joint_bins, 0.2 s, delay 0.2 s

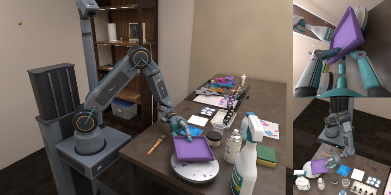R joints -49 39 122 -118 91 -46, 532 173 57, 80 -56 -21, -17 13 -98, 0, tips 0 -12 145, 5 3 145, -6 3 146. Torso joints 448. Camera 770 -468 545, -54 75 -39, 82 58 -2

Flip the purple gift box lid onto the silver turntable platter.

128 130 127 129 127 130 9 128 128 128 128 128 128 128 128 128 128
